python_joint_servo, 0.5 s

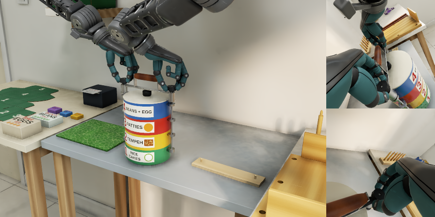R joints -44 15 -59 109 -72 -94 116, 61 -86 1012, 9 -10 -99, 66 -74 13, 20, tips 15 30 124, 24 66 125, 6 65 125, -11 43 56. L joints 2 63 -92 127 -26 -22 35, 61 91 1013, 4 -13 -99, -23 96 -14, 20, tips 15 -30 124, 24 -65 125, 6 -65 125, -10 -43 56. Torso joints 675. Base. Camera -814 -603 1294, 80 50 -33, 53 -85 0
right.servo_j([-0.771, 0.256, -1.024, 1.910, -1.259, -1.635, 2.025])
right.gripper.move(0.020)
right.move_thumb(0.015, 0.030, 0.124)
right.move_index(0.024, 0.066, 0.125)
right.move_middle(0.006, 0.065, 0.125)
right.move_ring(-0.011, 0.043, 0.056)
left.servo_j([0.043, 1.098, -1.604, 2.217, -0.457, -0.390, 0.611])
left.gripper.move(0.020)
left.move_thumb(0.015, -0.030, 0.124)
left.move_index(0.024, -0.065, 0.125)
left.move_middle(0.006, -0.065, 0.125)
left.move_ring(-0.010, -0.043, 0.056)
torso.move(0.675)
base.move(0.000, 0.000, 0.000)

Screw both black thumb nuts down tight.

right.servo_j([-0.758, 0.316, -1.056, 1.934, -1.261, -1.591, 1.962])
right.gripper.move(0.023)
right.move_thumb(0.015, 0.028, 0.124)
right.move_index(0.024, 0.068, 0.125)
right.move_middle(0.006, 0.067, 0.125)
left.servo_j([-0.096, 1.087, -1.501, 2.227, -0.591, -0.459, 0.754])
left.gripper.move(0.023)
left.move_thumb(0.015, -0.027, 0.124)
left.move_index(0.024, -0.067, 0.125)
left.move_middle(0.006, -0.067, 0.125)
